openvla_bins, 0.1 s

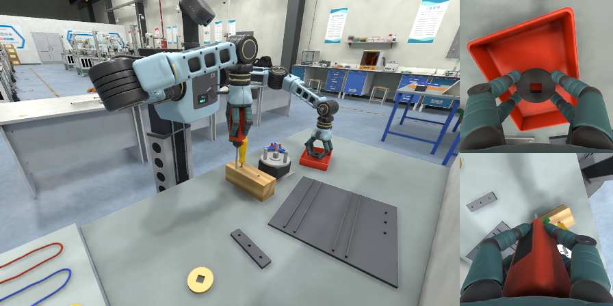R 25 -72 640, -2 89 45, -24 -44 86, 16, tips 19 -15 129, 19 17 130, -19 19 131, -19 -17 130. L 418 4 1003, -2 90 44, 69 34 -64, 39, tips 19 27 130, 19 -29 131, -19 -29 131, -19 28 131. Base. Camera 476, 2 -90 -44

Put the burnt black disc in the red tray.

128 128 128 128 128 128 3 128 128 128 128 128 128 128 128 128 128 128 128 128 131 129 128 128 128 56 128 128 128 128 128 128 128 128 128 128 128 128 128 128 128
